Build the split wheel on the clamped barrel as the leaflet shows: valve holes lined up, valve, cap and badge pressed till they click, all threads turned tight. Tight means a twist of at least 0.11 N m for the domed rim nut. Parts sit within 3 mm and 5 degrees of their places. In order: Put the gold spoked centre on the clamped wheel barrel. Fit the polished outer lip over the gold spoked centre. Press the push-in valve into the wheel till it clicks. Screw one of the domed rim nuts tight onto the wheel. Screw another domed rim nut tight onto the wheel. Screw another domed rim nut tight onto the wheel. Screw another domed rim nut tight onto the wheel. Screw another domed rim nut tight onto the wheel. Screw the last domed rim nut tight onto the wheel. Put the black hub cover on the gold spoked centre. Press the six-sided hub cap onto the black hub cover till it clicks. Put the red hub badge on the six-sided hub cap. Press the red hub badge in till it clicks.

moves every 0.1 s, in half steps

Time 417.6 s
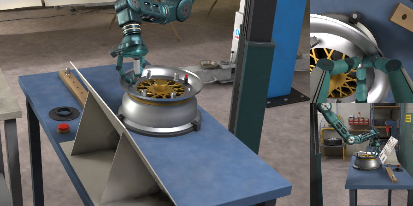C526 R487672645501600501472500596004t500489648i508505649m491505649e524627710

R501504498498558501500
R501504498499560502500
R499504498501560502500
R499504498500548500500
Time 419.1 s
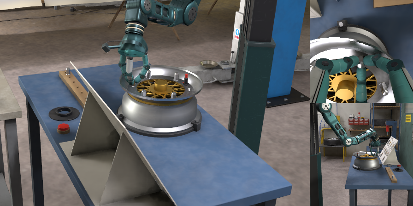C526 R487671645500600500519500598012t500486650i512507651m487507651e529631713

Rt500499499i500500499m500500499
hold
hold
R500498500
R499480502m502499499
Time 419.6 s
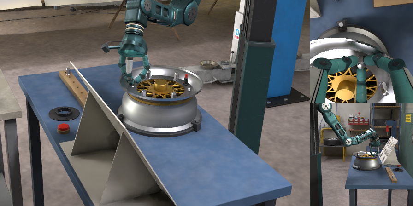C526 R487671645501600500519500598014t500484649i513507650m486508650e529631713

R495454504498502501500t500497502i503502502m496502502
R478446525490510507500t500495503i505503502
R456458555478520517500
R440480578468526526500
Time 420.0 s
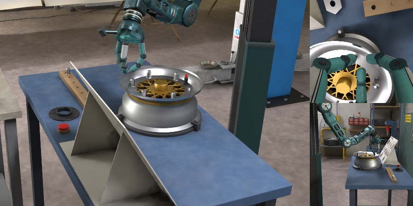C526 R480662652492599489528512595023t500480652i517510652m483510652e530633717

R435494584463530532500
R436506586467532529500
R431512585474534524500
R428516582484534515500
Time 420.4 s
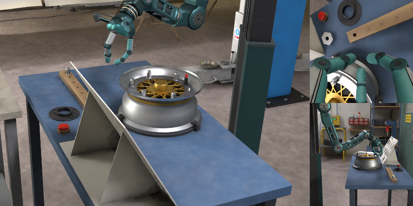C526 R466663669470591473544539581024t500479652i518510652m483510652e539641734

R426518580492534507500
R426518580499532502500
R426520582500530500500
R428522582500526500500
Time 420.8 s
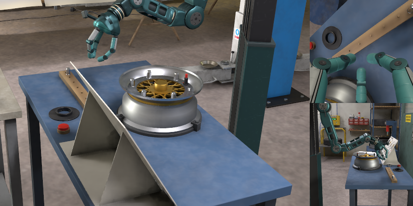C526 R450666686463590478560541569024t500479652i518510652m483510652e538642739

R428524582502524499500
R427526578507522490500
R425528576513522473500
R426532574518520461500
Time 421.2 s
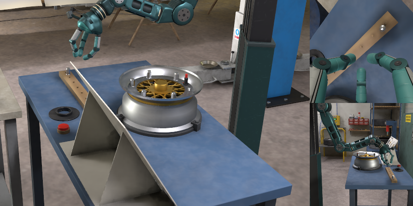C526 R435672702472595489574529560024t500479652i518510652m483510652e528639739

R427534571518516455500
R439538562515514458500
R452540550509512468500
R472542533507508481500
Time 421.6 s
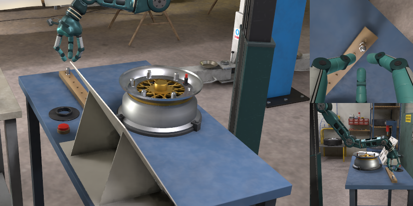C526 R424681714499600499584502554024t500479652i518510652m483510652e506626738

R486540517504504493500
R499532504
hold
R500504500
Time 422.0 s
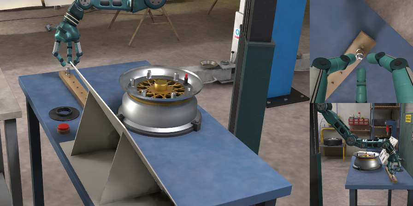C526 R423686716500600500584500553024t500479652i518510652m483510652e502623738

hold
hold
R500506500
R498516499
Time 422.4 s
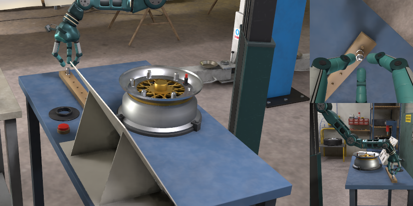C526 R423687716500600500584500554024t500479652i518510652m483510652e502623738

R497524497498500501500
R499526498
R500524500
R498520501
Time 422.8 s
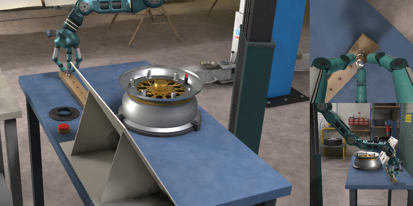C526 R423692715500600500584500554024t500479652i518510652m483510652e501622738

R498512501
hold
hold
R502500499t500503500i497498500m502499500
Rt500508500i496498500m503498500
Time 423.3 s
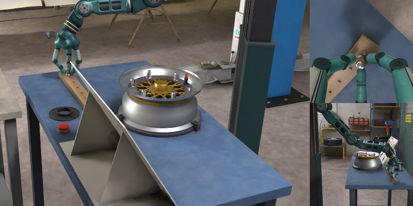C526 R423693715500600500584500554022t500481652i517510653m483510652e501622738

Rt500504500i496497500m504498500
Rt500504500i496497500m504498500
Rt500504500i496497500m504498500
Rm504498500
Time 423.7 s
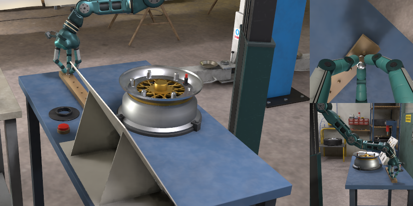C526 R423693715500600500584500554013t500486653i513507653m487508653e501622738

Rt500506497i490494495m509495495
Rt500517489i476486482m523487483
Rt500524483i469482473m531482474
Rt500522486i472484478m527484479
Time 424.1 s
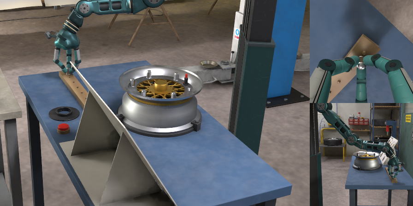C526 R423693715500600500584500554009t500488651i511506652m489507651e501622738

Rt500524484i469482474m530483475
Rt500527481i466480469m534481470
Rt500528481i465480468m534480469
R501494498500498500500i465480467m535480468
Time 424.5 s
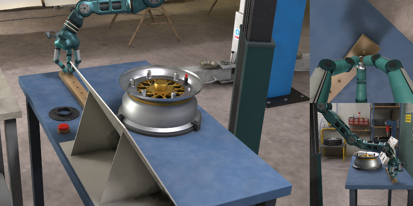C526 R423693715500600500584500554008t500488651i511506651m489507651e501622738

R507472490501494502500t500528480
R518450476500486506500
R539438455496474516500
R559440439493464525500
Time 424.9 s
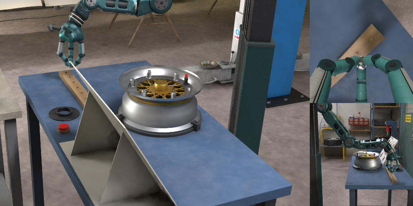C526 R428683709492600497576508564008t500488651i511506651m489506651e508627738

R573446430493458533500
R577450427492454536500
R579456427492450536500
R577460427493448533500
